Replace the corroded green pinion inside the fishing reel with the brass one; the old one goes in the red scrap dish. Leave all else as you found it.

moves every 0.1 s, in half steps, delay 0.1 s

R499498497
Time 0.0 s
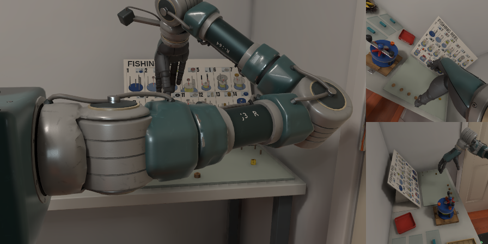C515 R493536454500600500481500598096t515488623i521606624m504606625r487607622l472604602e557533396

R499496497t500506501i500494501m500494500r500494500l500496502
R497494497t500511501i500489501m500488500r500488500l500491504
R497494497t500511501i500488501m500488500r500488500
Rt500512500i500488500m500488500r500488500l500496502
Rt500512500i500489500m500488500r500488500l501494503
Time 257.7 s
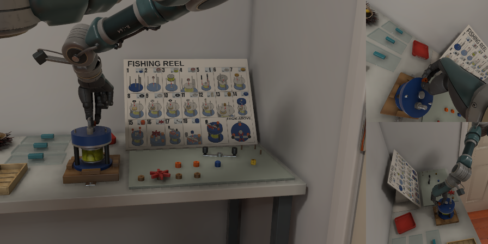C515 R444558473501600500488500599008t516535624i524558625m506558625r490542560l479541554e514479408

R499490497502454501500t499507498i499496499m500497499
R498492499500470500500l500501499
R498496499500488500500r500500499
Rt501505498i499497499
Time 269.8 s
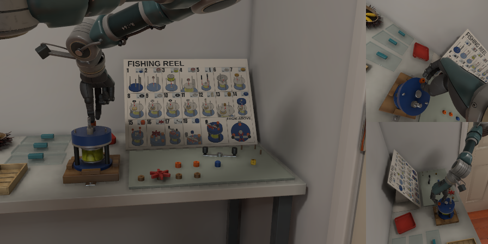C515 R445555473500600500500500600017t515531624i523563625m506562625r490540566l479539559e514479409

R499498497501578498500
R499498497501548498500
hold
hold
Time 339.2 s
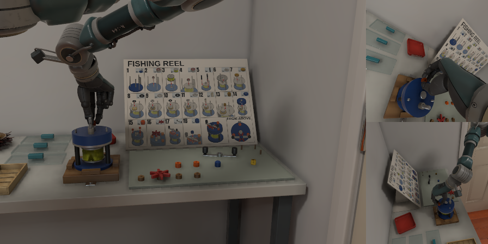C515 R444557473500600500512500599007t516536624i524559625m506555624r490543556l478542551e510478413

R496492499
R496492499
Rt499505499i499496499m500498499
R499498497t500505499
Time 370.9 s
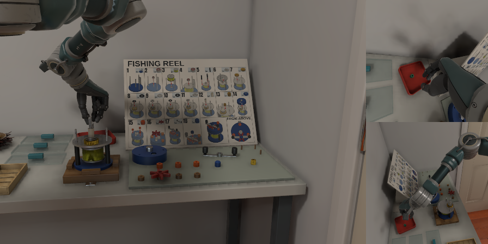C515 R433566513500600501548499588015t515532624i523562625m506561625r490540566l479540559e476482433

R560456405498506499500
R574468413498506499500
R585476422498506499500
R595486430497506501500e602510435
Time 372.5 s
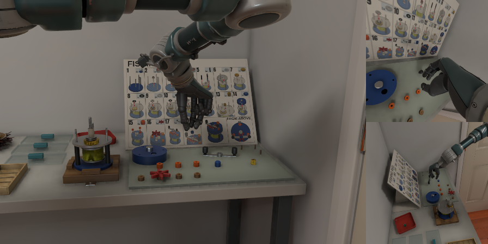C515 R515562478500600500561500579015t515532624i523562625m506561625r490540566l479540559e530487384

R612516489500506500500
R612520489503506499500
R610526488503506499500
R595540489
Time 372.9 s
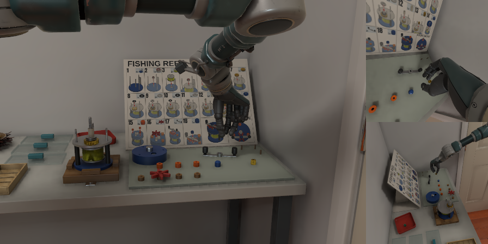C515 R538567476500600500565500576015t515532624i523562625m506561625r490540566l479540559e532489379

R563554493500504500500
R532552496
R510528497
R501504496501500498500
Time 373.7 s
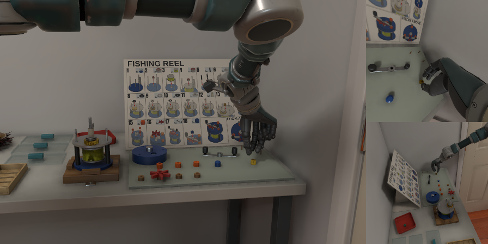C515 R550577475500600500566500575015t515532624i523562625m506561625r490540566l479540559e530490382

hold
hold
hold
R497498497
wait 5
R503514499
R507530499
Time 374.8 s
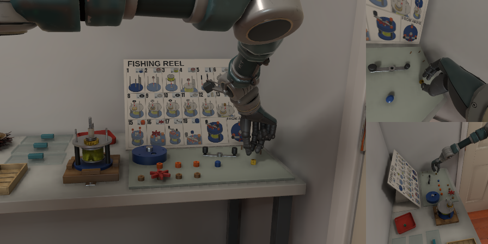C515 R551578475500600500566500575015t515532624i523562625m506561625r490540566l479540559e530490382

R505536498
R501528498
R497514497
hold
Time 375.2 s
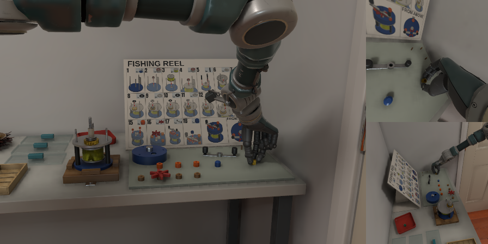C515 R552584475500600500566500575015t515532624i523562625m506561625r490540566l479540559e529492385

hold
hold
Rt500503500i500498500m500497500
Rt500505500i500495500m500495500
Rt500505500m500495500
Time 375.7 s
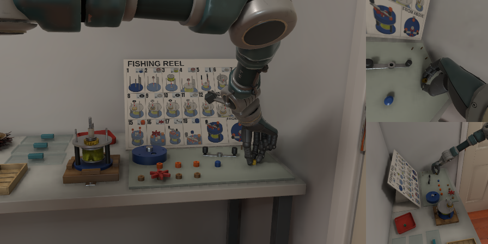C515 R551584475500600500566500575012t515534624i523561625m506560625r490540566l479540559e529492385

Rt500501500i500495500m500499500
Rt500499500i500495500
Rt500504499i500499500m500497499
Rt501509497i500499499m500495498r500500498l500500498
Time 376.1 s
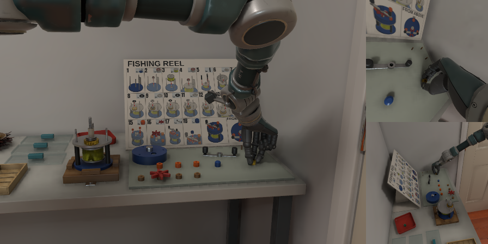C515 R551584475500600500566500575009t515534625i524556626m506558626r490540566l479540559e529492385

Rt501508498i500501499m500497499r500500497
Ri500499499m500497499r500500497l500500497
Rt500505499i499498499r500500497
Ri499497499m500496498l500501498
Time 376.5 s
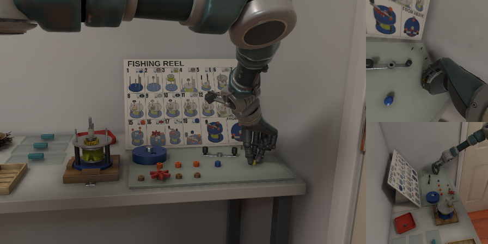C515 R551584475500600500566500575006t515537624i524557625m507558626r490540563l479540556e529492385

Rr500501498
Rt500506498r500501498
Rl501500499
hold
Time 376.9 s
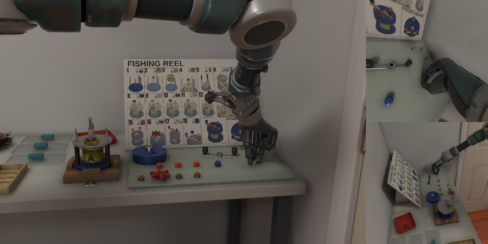C515 R551584475500600500566500575006t515536624i524557625m507557625r490541560l478541555e529492385

Rr500501499
Rl500500499
R499496497
R499486497t501507498r499500499
R495470496
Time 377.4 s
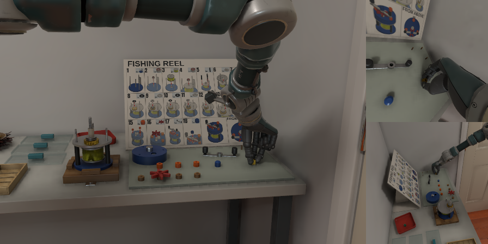C515 R552583475500600500566500575006t515536624i524557625m507557625r490542559l479541553e529491385

R483446495r500500499
R466430493
R435430489t500507498i499497499m499496499l500500499
R406440486500502500500i499496499
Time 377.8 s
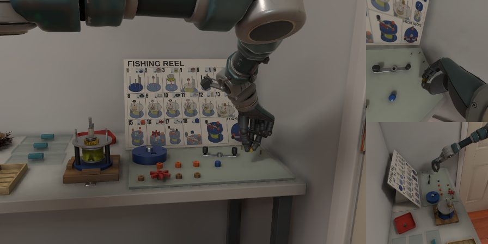C515 R545571474500600500566500575006t515536624i523557625m506557625r490542559l478541553e532490378

R389448486500516500500r500501499l500501499
R387452487500532500500m500496498
R387454487500544500500
R387456487500552500500
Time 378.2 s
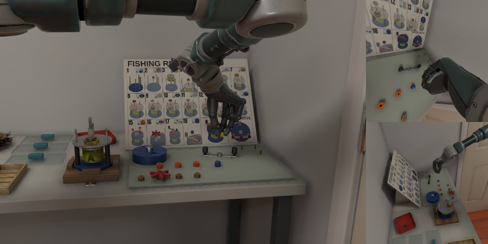C515 R523561472500600501579499561005t515536624i523557625m506556625r490543558l478541552e531489381

R387456487497558501500
R385456486497562501500
R385454486498564499500
R386454484498566499500e435480597
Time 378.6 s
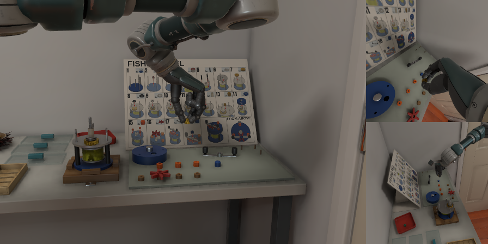C515 R500552470500600501597500524005t515536624i523557625m506556625r490543558l478541552e523486397

R386458484500566500500e428478594
R385460486499566502500e418468590
R381468484499566502500e411452583
R381472484498566499500e402448577
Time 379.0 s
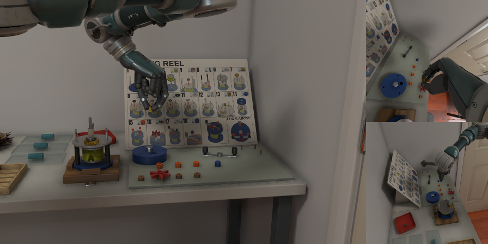C515 R480545468500600501599500485005t515536624i523557625m506556625r490543558l478541552e512482411

R379482484498562499500e400448565
R379490486499558502500e397454558
R387498487501552503500e408474547
R399504487502550501500e425498537
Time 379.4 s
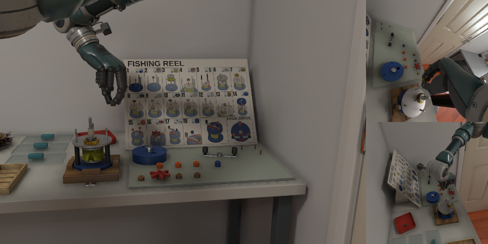C515 R454542465500600501582500443005t515536624i523557625m506556625r490543558l478541552e488470427

R437508490499574502500e458520524
R474506496499602502500e492528510
R496506499501618503500e520528497
R499506497502620501500
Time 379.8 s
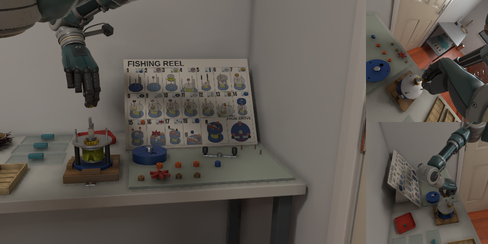C515 R446544464500600500532500405005t515536624i523557625m506556625r490543558l478541552e485474429

R500504496502622501500
R497504497501622503500
R497504497501622503500
R499504497502622501500
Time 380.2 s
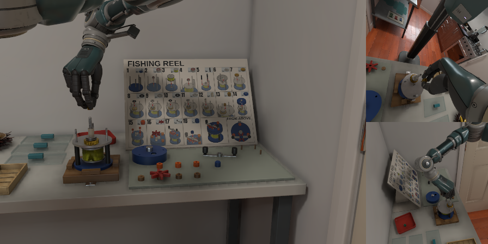C515 R446545464500600500451500413005t515536624i523557625m506556625r490543558l478541552e498477423

R499504497502622501500
R499506497502622501500
R498506499502622501500
R498504499504614501500e561490430
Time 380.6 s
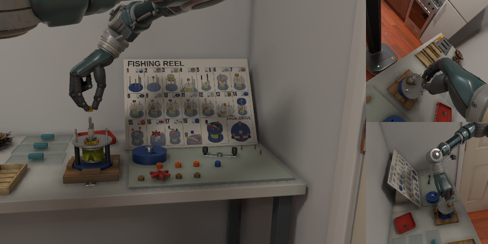C515 R446546464501600499402501480005t515536624i523557625m506556625r490543558l478541552e514478409

R496500499503574503500
hold
hold
Rt499507498m500497499
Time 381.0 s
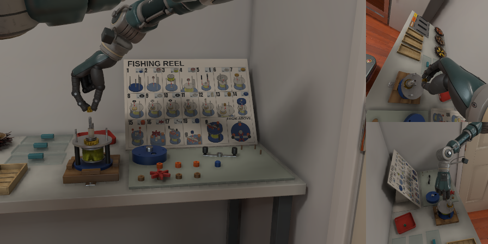C515 R445546464500600500401500512005t515536624i523557625m506556625r490543558l478541552e518476403

hold
R500498496
hold
hold
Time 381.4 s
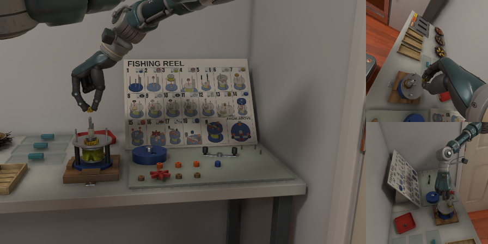C515 R446546464500600500401500512005t514536624i523556625m506557626r490543558l478541552e518476403

hold
R499498497500502500500
hold
hold
R497500497
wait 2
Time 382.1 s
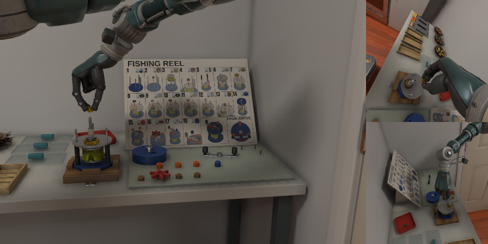C515 R446546464500600500401500513005t514536624i523556625m506557626r490543558l478541552e518476402

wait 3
R499500497
hold
hold
R499498497
hold
R499500497
R499514497t501507498m500496498
R500528496500498500500
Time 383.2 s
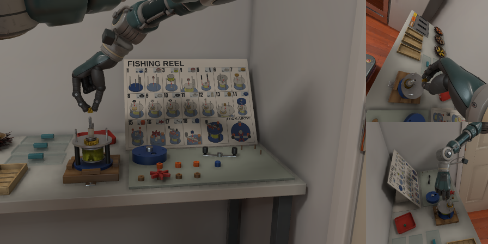C515 R446547464500600500401500513005t514536624i523556625m506557626r490543558l478541552e519477402

R500542496
R499548497
R499544497
R499532497
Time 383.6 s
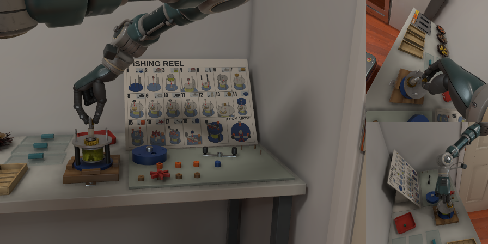C515 R446556464500600500401500512005t515536624i523557625m506557625r490543558l478541552e518480404

R499516497
hold
hold
hold
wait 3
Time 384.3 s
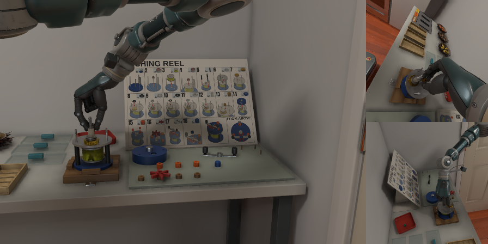C515 R446559464500600500401500512005t515536624i523557625m506557625r490543558l478541552e517481405

R497502497
R497504497
R497506497
hold
R497502497
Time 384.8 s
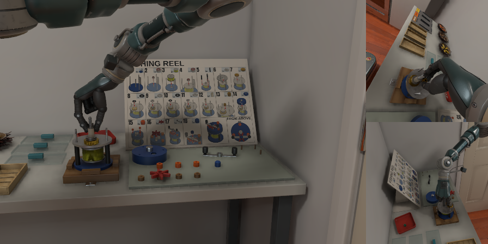C515 R446560464500600500401500512005t515536624i523557625m506557625r490543558l478541552e517481405

R497502497
R499504497
hold
R499502497
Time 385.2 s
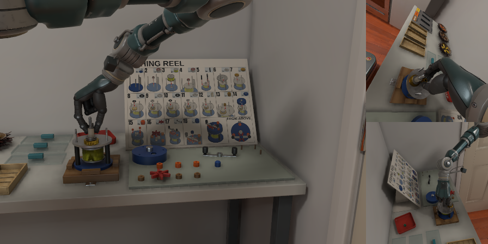C515 R446561464500600500401500512005t515536624i523557625m506557625r490543558l478541552e517482405

R499502497
R499504497
R498502499
R498502499
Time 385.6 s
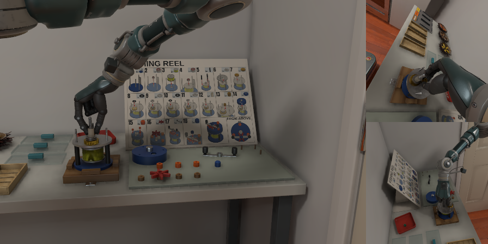C515 R446561464500600500401500512005t515536624i523557625m506557625r490543558l478541552e517482405

R497502497
R497504497
hold
R499504497
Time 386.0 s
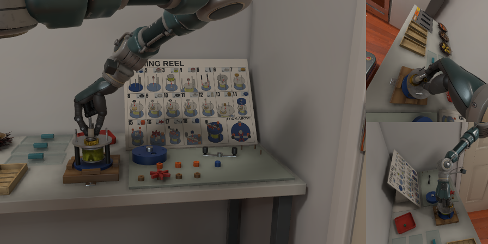C515 R446562464500600500401500512005t515536624i523557625m506557625r490543558l478541552e517482406

R499504497
R499506497
R497506497
R497508497
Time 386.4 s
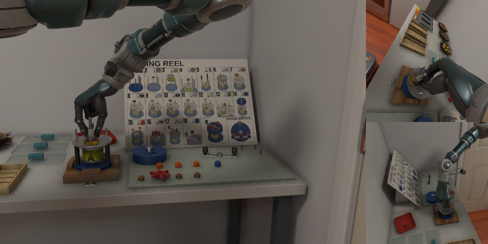C515 R446563464499600500401500512005t515536624i523557625m506557625r490543558l478541552e517483406

R499508497
R499506497
hold
hold
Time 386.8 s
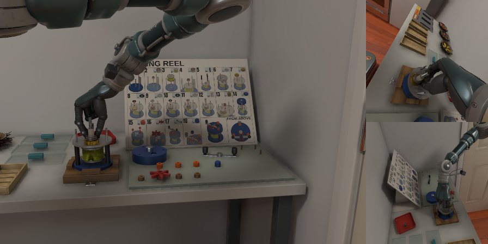C515 R446565464499600500401499512006t515536625i524557625m506557625r490543558l478541552e517483406

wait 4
Rt501504499i500498499m500499499
Rt500501500i500499500m500499500
Rt500499500i500501500m500501500
Rt500498500i500502500m500502500
Rt500498500i500503500m500503500
Rt500498500
Rt500497500
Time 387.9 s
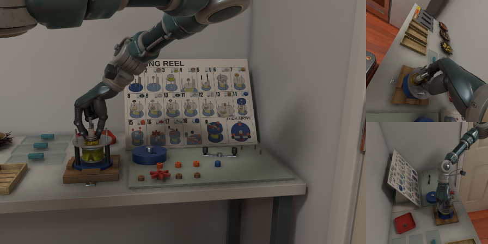C515 R446565464500600500401500512010t515534624i524560625m506559625r490543558l478541552e516483406

hold
Rt500497500
R499498497
hold
hold
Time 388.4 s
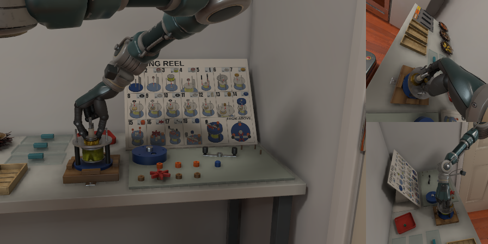C515 R446565464500600500401500512013t515532624i524560625m506560625r490543558l478541552e517483406

Rt500501500
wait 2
Rm500501500r500500502l500500502
Rr500500503
R497498497i500501500r500498505l501498503
Rr500499503l500499503
R499494497l500500503
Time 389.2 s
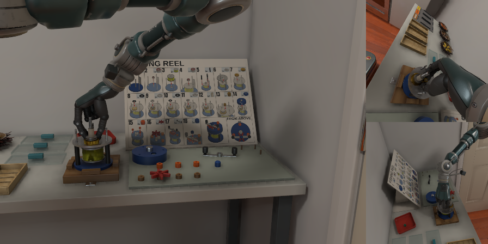C515 R446565464500600500401500512013t515533624i524560625m506561625r490541562l478540555e517483406

R499490497r500500502l500500503
R499486497
R497484497r500500502
R497482497r500499502
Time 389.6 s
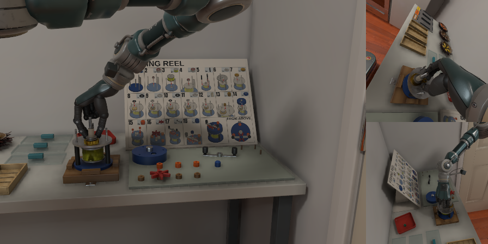C515 R446563464500600500401500512013t515532624i524561625m506561625r490541564l478540558e517482405

R498482499l501499501
R498474499
R499460497
R497442497
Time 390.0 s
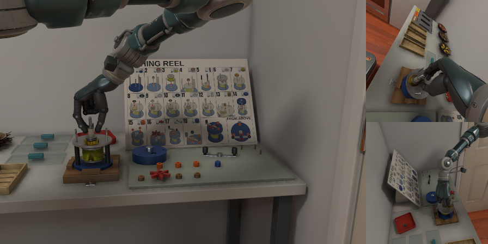C515 R446558464499600500401499512013t515532624i524561625m506561625r490540566l479539559e518481404

R497430497
R499438497501476498500e494482504
R499466497501432498500e467490539
R498488499498396499500
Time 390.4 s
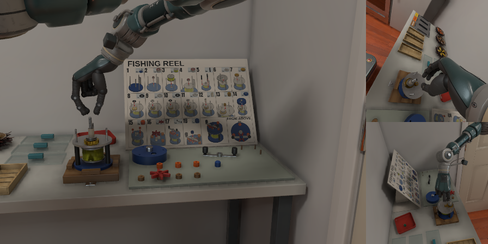C515 R446546464500600501400500501013t515532624i524561625m506561625r490540566l479539559e516477406

R496498500498380499500
R496498499498378499500
R497496497500380500500
R500496496498380499500e417496557
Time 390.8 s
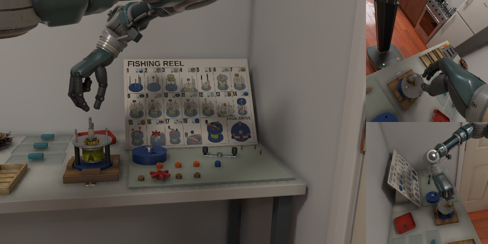C515 R446546464500600500431500428013t515532624i524561625m506561625r490540566l479539559e501478420

R500496496499380497500
R499498497499380497500
R499498497501380498500
R499498497501380498500e454480518
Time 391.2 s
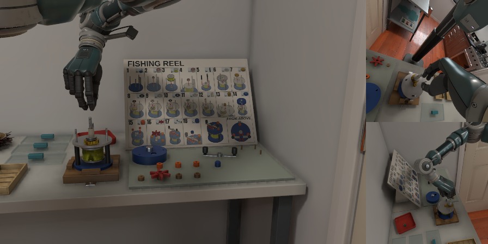C515 R446545464499600500507500400013t515532624i524561625m506561625r490540566l479539559e488477428

R499496497501380498500e459458510
R499496497499380497500
R499496497499380497500e491466496
R499498497499380497500
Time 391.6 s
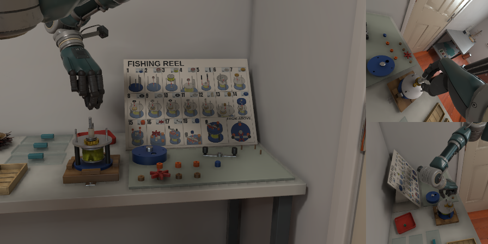C515 R446545464500600500579500439013t515532624i524561625m506561625r490540566l479539559e483469429

R499496497500380500500
R511498504500384500500
R536498519500392500500
R555502531498396499500
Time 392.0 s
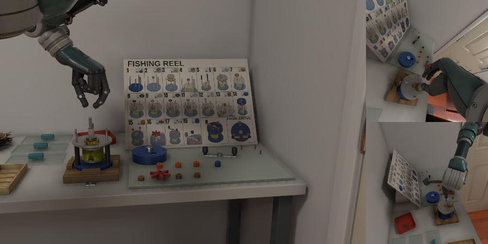C515 R448544465500600500599500517013t515532624i524561625m506561625r490540566l479539559e492465423

R556504531498396499500e610528430
R556508531500396500500e618550416
R560514533502400501500e611556407
R565528537502422501500e588558417
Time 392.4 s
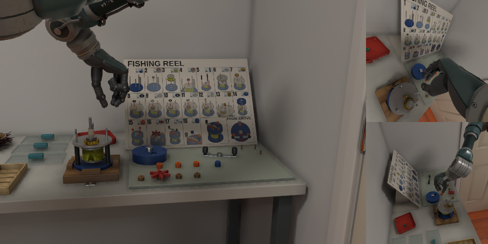C515 R460545472500600499562501578013t515532624i524561625m506561625r490540566l479539559e514473407

R570546541502460501500e551554449
R570566541
R562578538
R550584527
